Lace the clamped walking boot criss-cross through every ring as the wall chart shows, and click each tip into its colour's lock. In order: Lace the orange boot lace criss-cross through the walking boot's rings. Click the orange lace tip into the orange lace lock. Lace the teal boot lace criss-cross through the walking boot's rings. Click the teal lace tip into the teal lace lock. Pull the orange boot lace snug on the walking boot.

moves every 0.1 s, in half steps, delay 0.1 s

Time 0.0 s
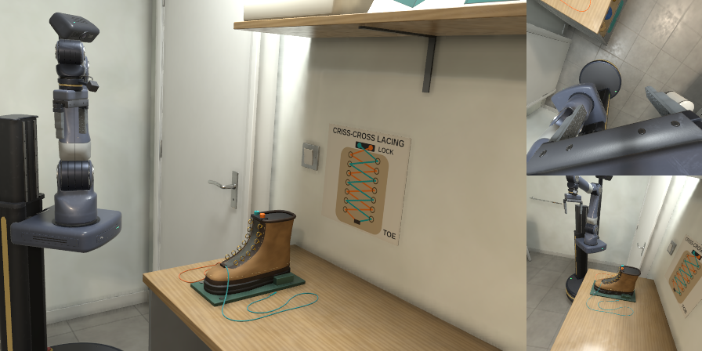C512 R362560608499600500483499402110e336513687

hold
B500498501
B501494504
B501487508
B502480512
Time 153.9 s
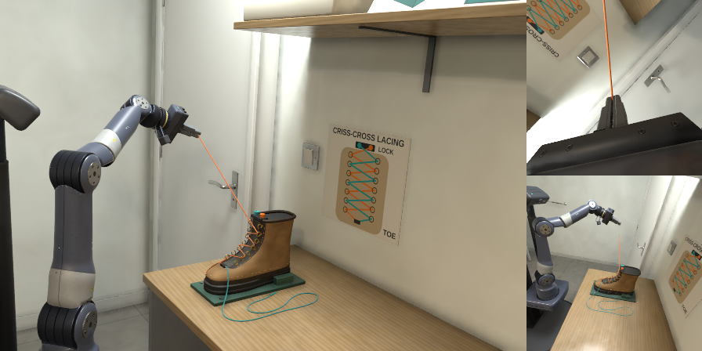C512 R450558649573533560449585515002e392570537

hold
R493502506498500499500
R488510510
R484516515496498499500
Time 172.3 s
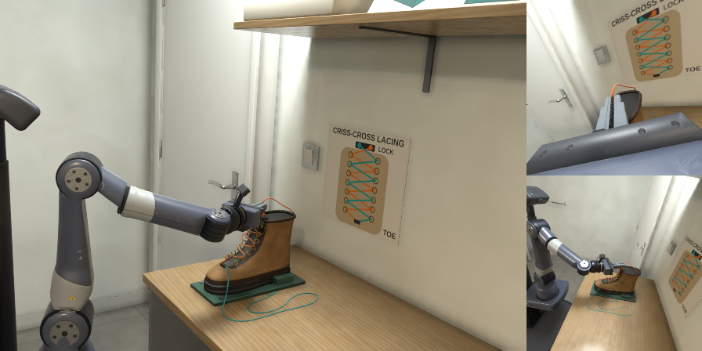C512 R504601597552500585585500448004e398569528

R499506498
hold
hold
hold
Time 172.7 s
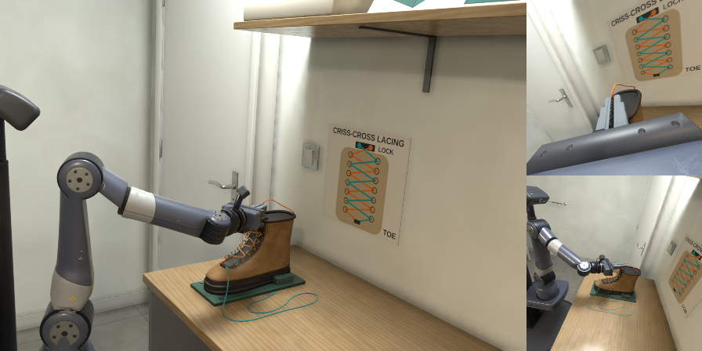C512 R504602596552499585585500448004e399569528

R499508498
R501510498
R501514498
R501516498
hold
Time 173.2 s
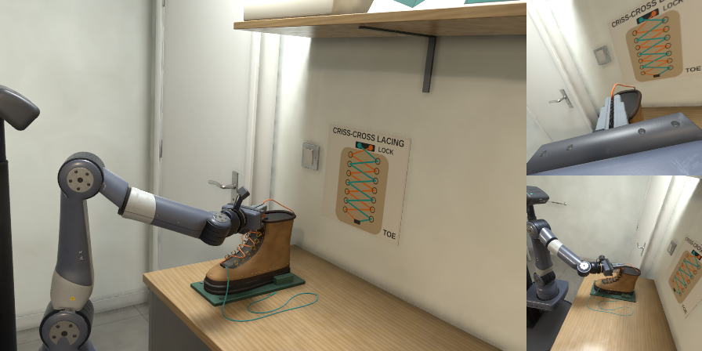C512 R504602596552498586586500448004e399569528

hold
hold
hold
R501514498
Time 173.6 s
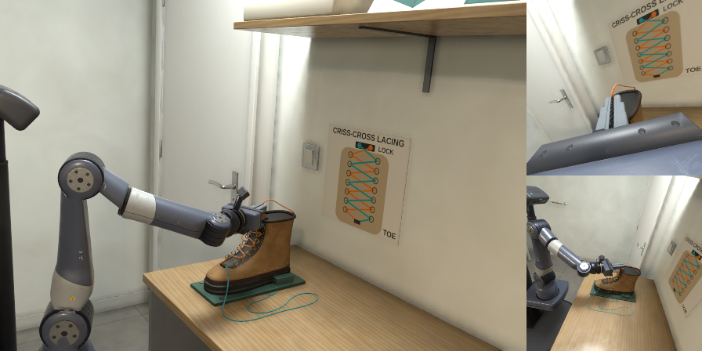C512 R504602596552498586586500448004e399569528

R501510498
R501508498
hold
hold
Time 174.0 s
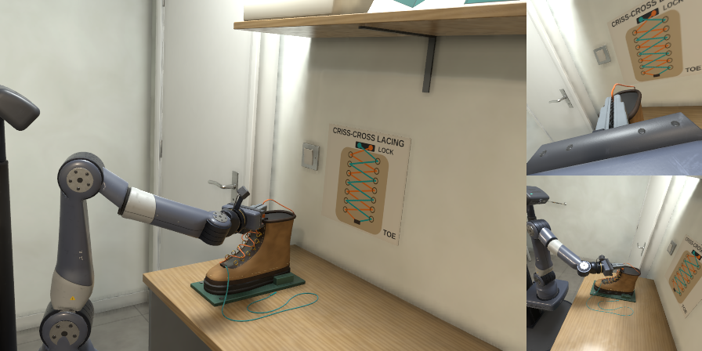C512 R504602596552499586586500448004e399569528

hold
R501506498
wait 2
R502506499498502501516
R502506501
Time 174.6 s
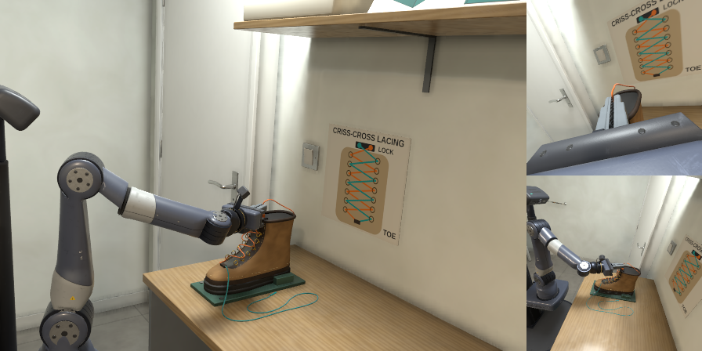C512 R504602596552499585585500448008e399569528

R501494502
R500482500
R499478498
R499482498
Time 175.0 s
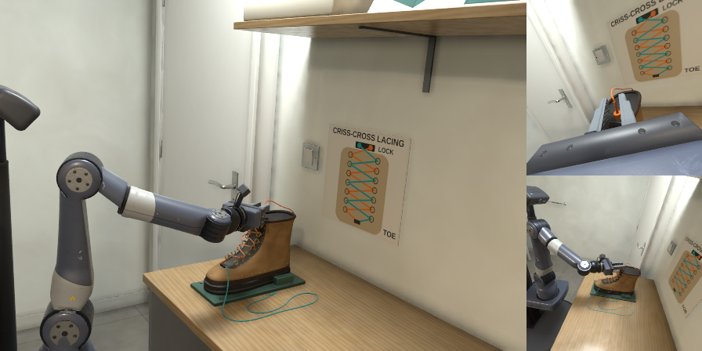C512 R505599597552500585585500448020e398569528

R500490500
R500496500
hold
R499500498500498500480
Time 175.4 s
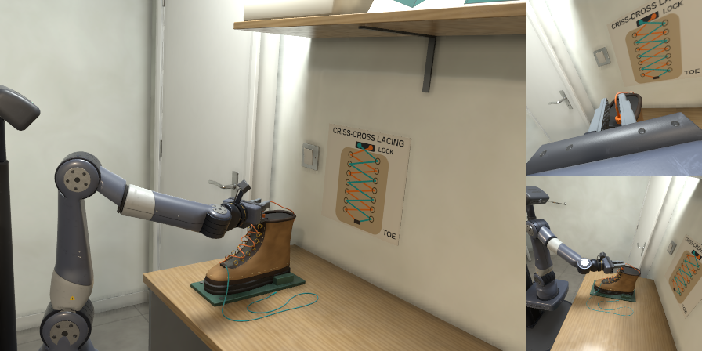C512 R505598597552500585585500448020e397569528

hold
R500500500
hold
hold
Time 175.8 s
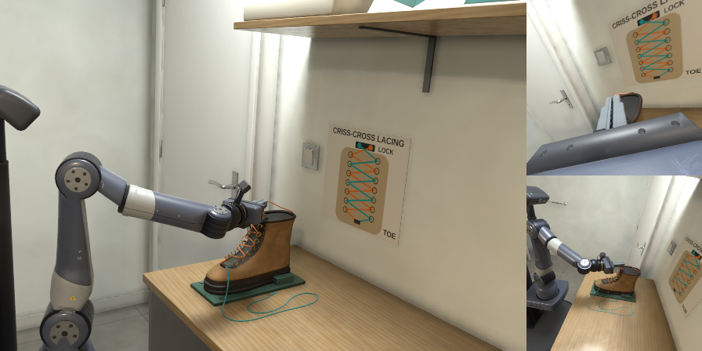C512 R505598597552500586586500448001e398569528

hold
hold
R499504498
R499506498
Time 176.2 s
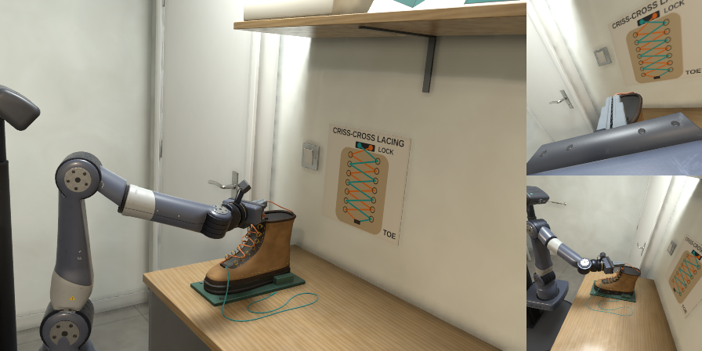C512 R505598597552500586586500448001e398569528

R500506500
hold
hold
hold
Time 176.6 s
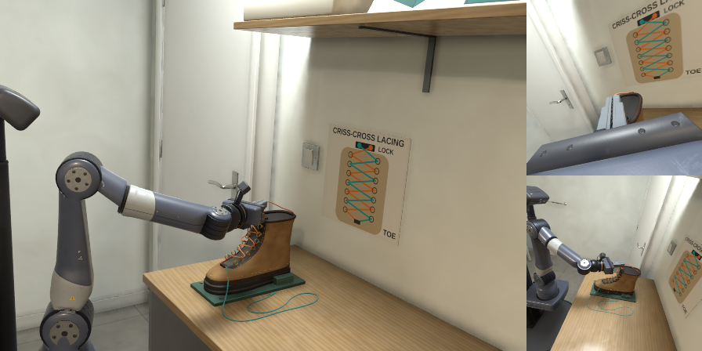C512 R505599597552499586586500448001e398569528

hold
R499508498
R499512498
R502516499
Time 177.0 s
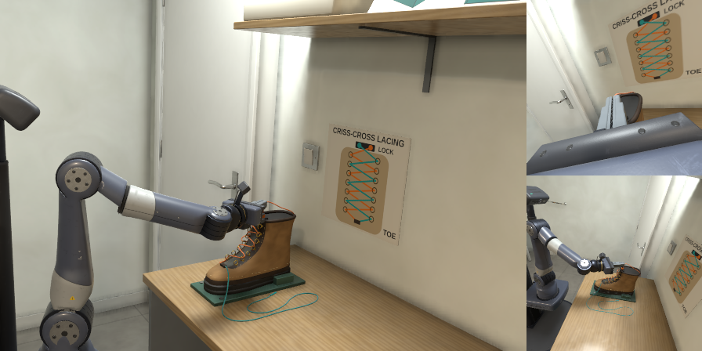C512 R504599597552499586586500448001e398569528

R502520499
hold
hold
hold
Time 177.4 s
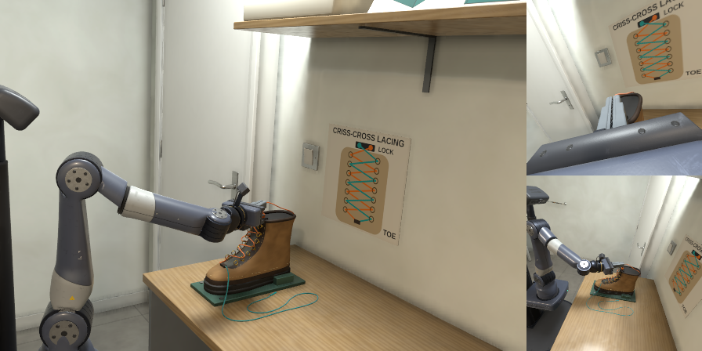C512 R504599596552497586586500448001e398569528

hold
R502514501
R502510501
R502508501
R502504501
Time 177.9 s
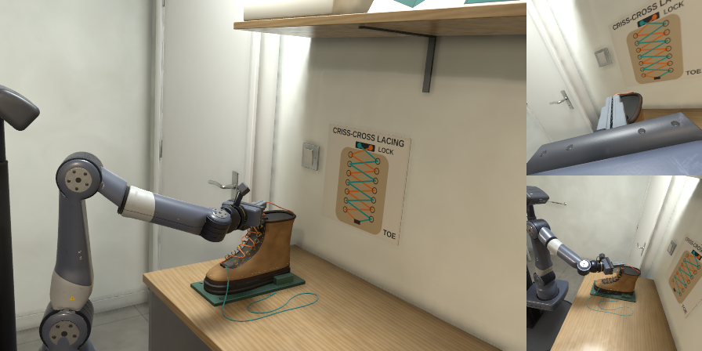C512 R504599596552498586586500448001e398569528

hold
hold
hold
hold
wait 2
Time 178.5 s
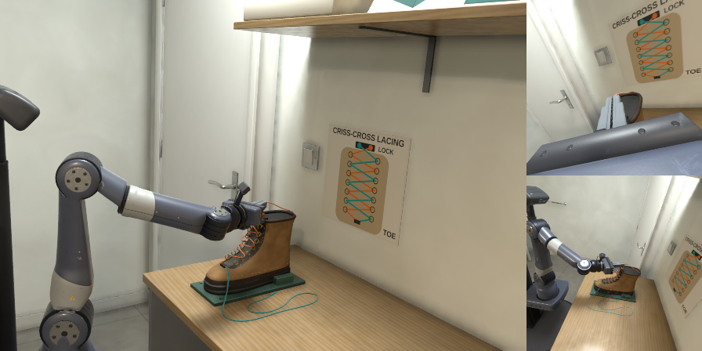C512 R504599597552499586586500448001e398569528

hold
R502504499499502502513
hold
R501504502500500500500
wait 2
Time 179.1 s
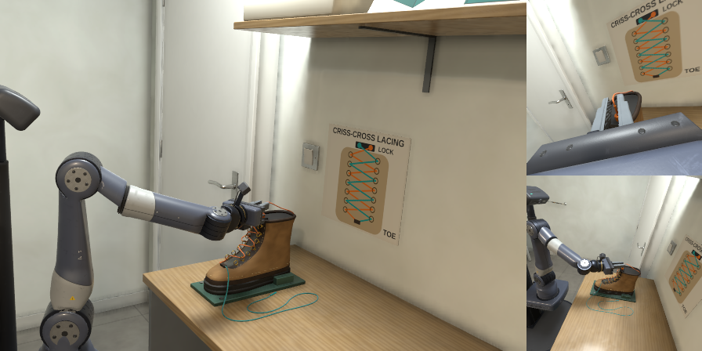C512 R505600597552500585585500448014e398569528

R498498494
R495498489
R488496481
R483494470
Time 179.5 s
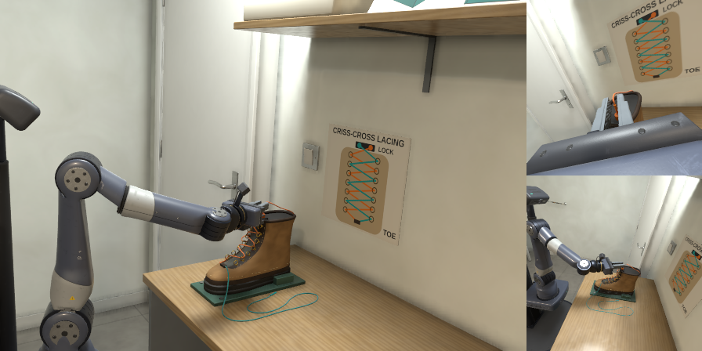C512 R504599595552500585585500448014e396569528

R476490461
R475490457500500500508
R477488463
R483492470
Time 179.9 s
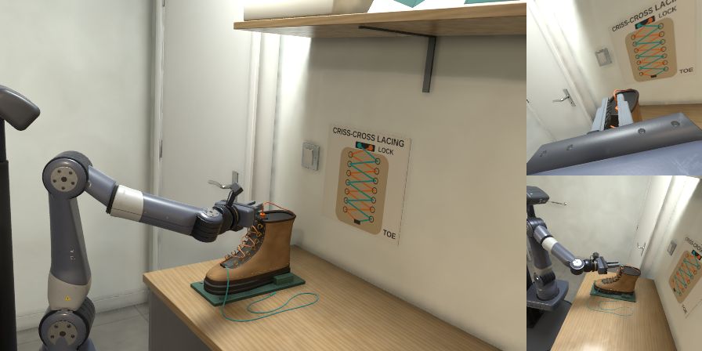C512 R499598588552500585585500448014e391569526

R491494482
R496498493
hold
hold
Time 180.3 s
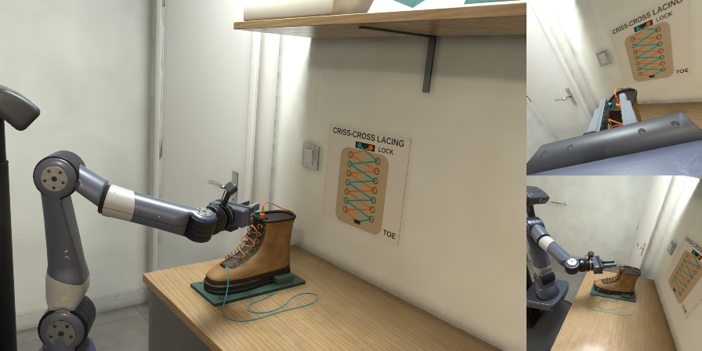C512 R497597584552500585585500448022e387569526

R502500499498500501500
R502506491484498503500
R502514479466494504500
R501524466446492507500
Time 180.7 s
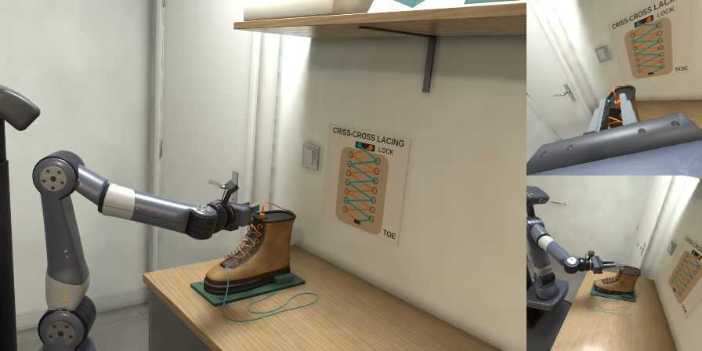C512 R497598582550512586587495450022e387569526

R502534458432492509500
R505536453424490509500
R506538450422490510500
R506540448422492510500
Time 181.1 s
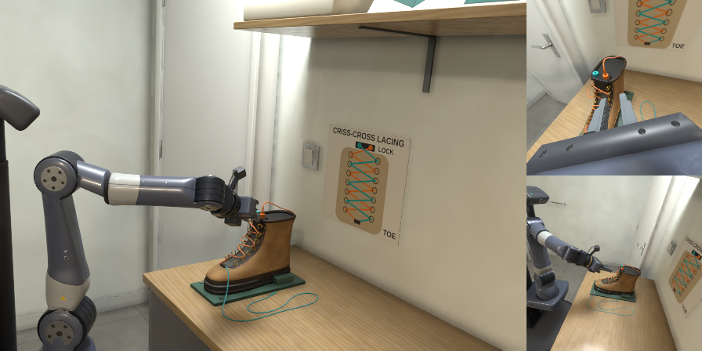C512 R498606572542559569591478464022e389569526

R505540451424490509500
R504538455429484508500
R505538461437474504500
R505540467444462501500
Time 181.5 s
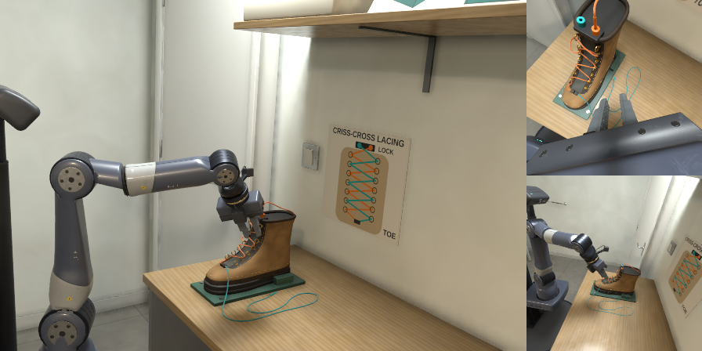C512 R499614562531589533595470490022e398569528

R505542476454450501500
R504542484465440502500
R504542491471432502500
R504544493475426501500
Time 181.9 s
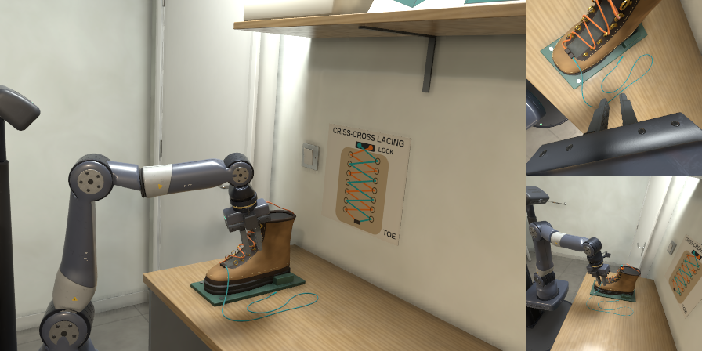C512 R500623558519597517588476540022e407571530

R505544494478426502500
R506546500481426507500
R506548507486426510500
R506552513491428513500
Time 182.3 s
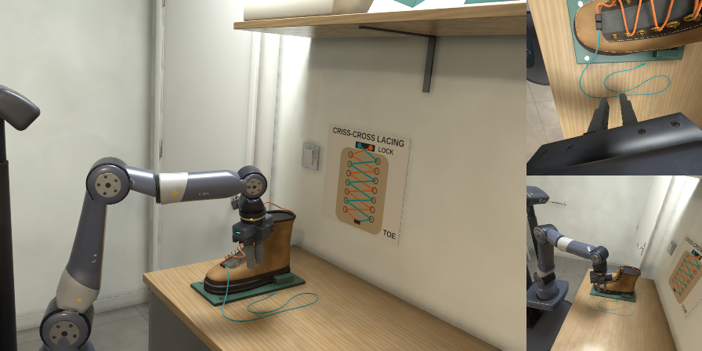C512 R501633558506599510553488584022e416573532

R506554519496430516500
R505556526499440519500
R506556529500450521500
R507556533499464519500
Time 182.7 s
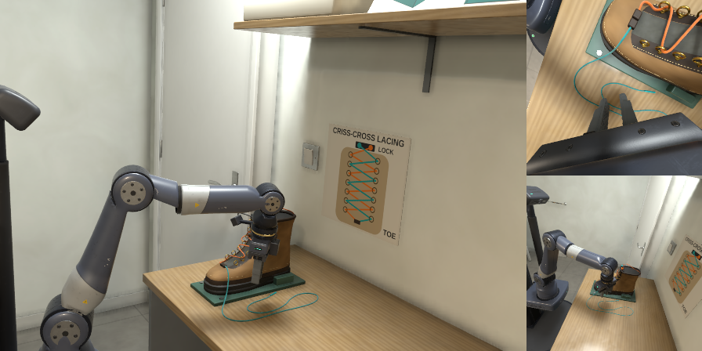C512 R503644562490599507515494599022e426577536

R507552533501478516500
R506540527502490514500
R504528520501496510500
R501514512
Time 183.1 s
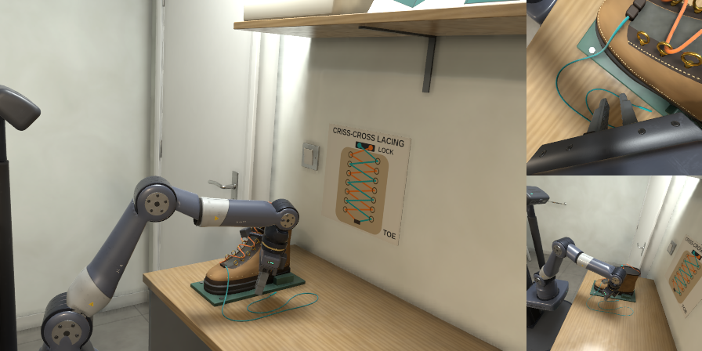C512 R504654569477597505500495600022e438584541

hold
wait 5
R498498499
hold
hold
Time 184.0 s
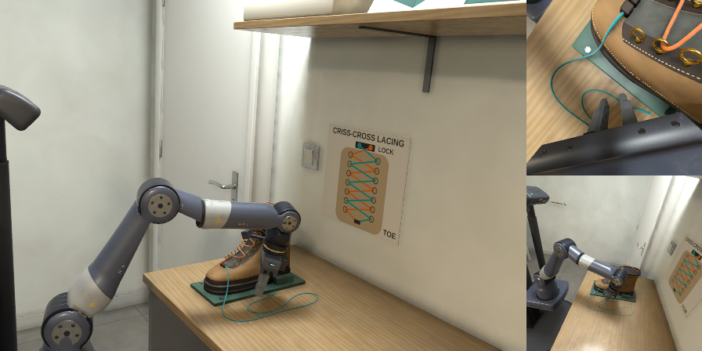C512 R504656570476597505500495600022e439585542

hold
R498506499500500500496
R498516499
R498524499
R496524499
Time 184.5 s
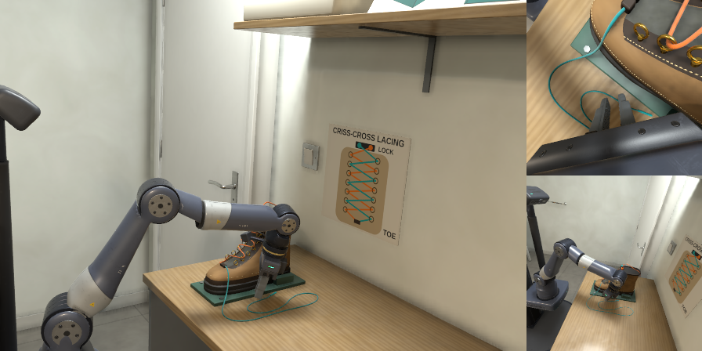C512 R504658570476597505500495600018e440586542

R498518499
R499512498
hold
hold
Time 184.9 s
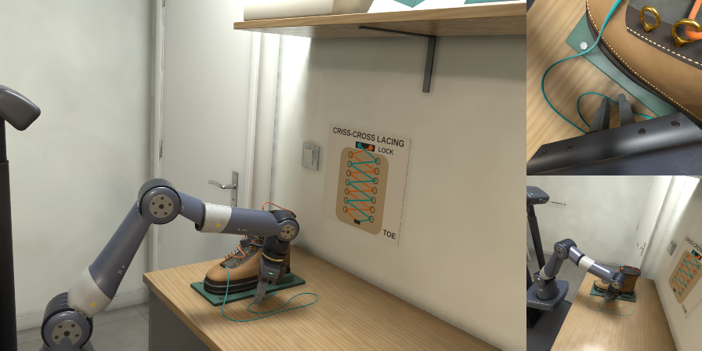C512 R504662570476597505500495600018e440586542

R498504499500502500482
hold
hold
R499502504
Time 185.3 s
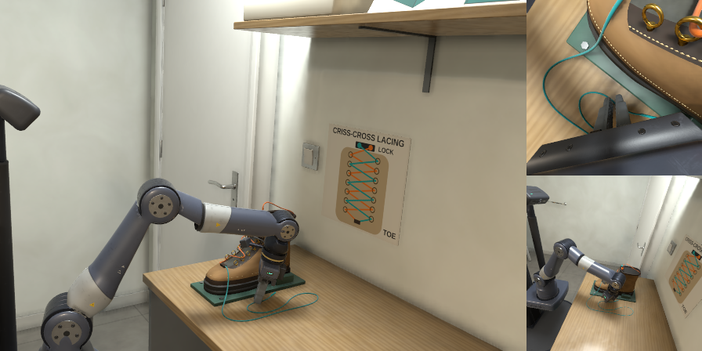C512 R504662569476597505501495600002e440586542

R499502504
hold
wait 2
R506484498
R513466494
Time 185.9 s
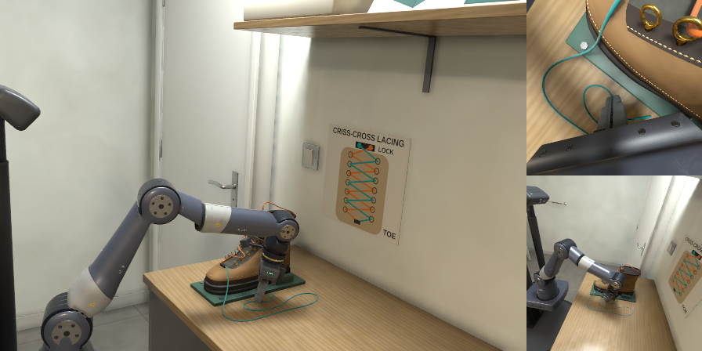C512 R505661570476597505501495600002e440586542

R520450490501500496500
R521442488501500489500
R517446487501500483500
R509462489501500481500
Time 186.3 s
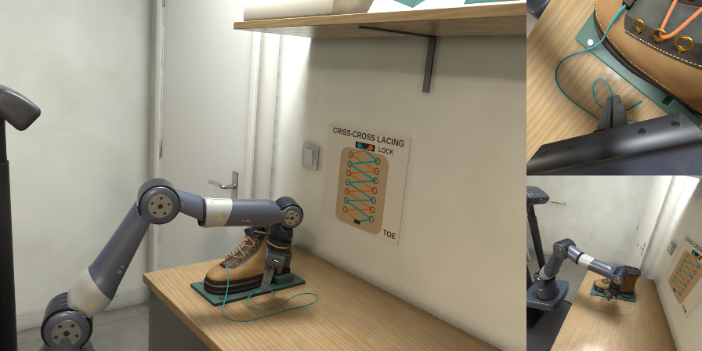C512 R509651568481598506501494600002e440585541

R493494491499500484500
R478524496499502488500
R468540497501502487500
R466544497500500485500
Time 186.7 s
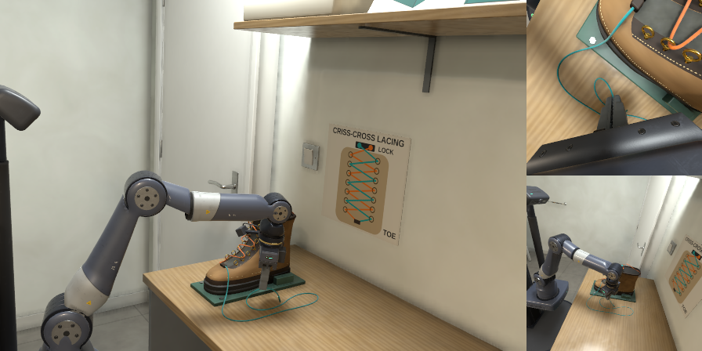C512 R505653566494600506501495600001e430579539

R468538499499500490500
R475532499500502494500
R479524498
R483516499
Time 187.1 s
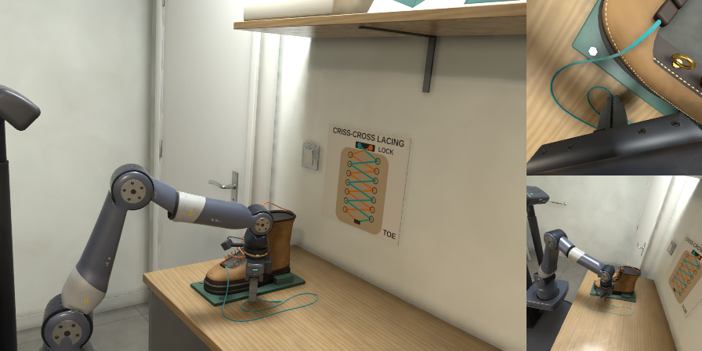C512 R500660566500600505501495600001e425577538

hold
R498502499
hold
hold
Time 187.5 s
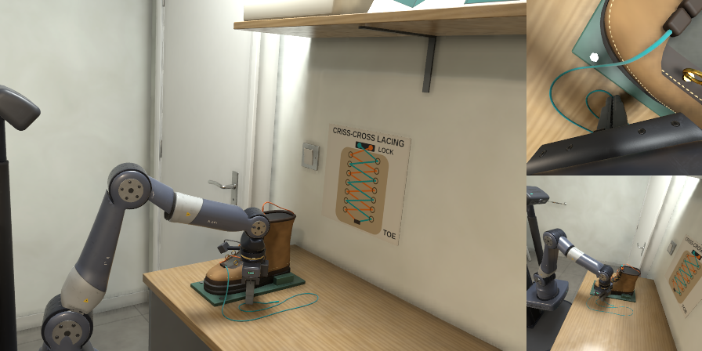C512 R499662566500600505501495600001e423576538

R500498500500500500519
hold
hold
hold
hold
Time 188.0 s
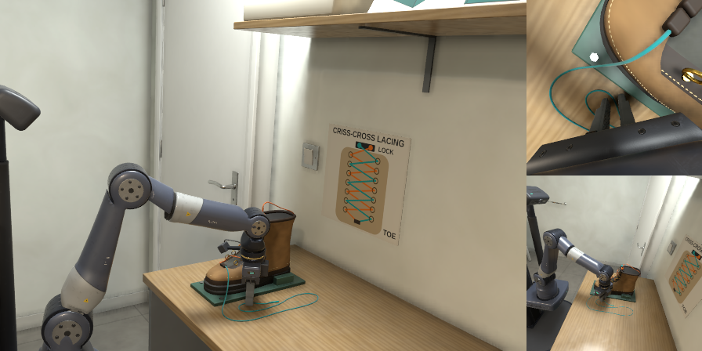C512 R499661566500600505501495600020e423576538

R506494500500498500500
R517488501
R536490502499496498500
R547496505498494499500
